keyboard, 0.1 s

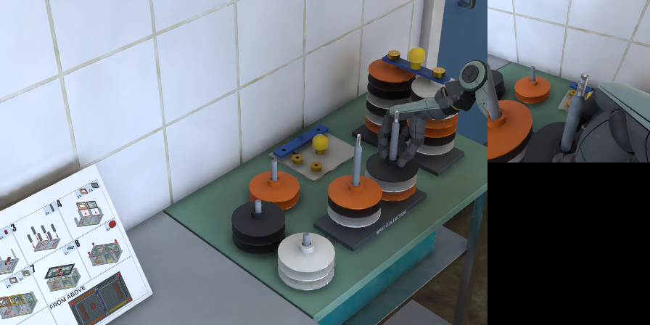R 313 1085 1501, -30 91 -30, -71 0 70, 15, tips 20 33 148, 21 79 150, 8 54 75, -14 52 68. Base. Camera 1213, -2 59 81, 100 3 0

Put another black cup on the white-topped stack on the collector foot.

> thumb 0 -2 0 index 0 2 1
